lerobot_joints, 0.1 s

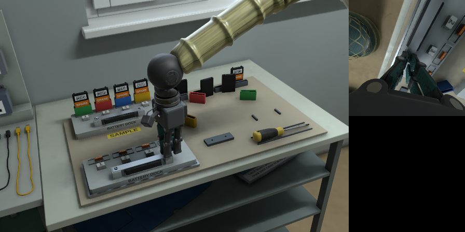R joints 117 20 59 105 111 65 -6, 683 40 76, 0 0 -100, 98 -19 0, 7. Torso joints 500. Base. Camera 71 503 667, 66 -52 -54, -64 -76 -5
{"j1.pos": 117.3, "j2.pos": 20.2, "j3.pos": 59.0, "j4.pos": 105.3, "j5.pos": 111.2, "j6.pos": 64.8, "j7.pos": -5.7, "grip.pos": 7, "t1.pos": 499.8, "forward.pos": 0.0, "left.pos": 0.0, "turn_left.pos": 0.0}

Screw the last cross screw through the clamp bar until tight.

{"j1.pos": 118.7, "j2.pos": 19.3, "j3.pos": 57.3, "j4.pos": 105.6, "j5.pos": 112.6, "j6.pos": 63.2, "j7.pos": 9.1, "grip.pos": 0, "t1.pos": 499.8, "forward.pos": 0.0, "left.pos": 0.0, "turn_left.pos": 0.0}
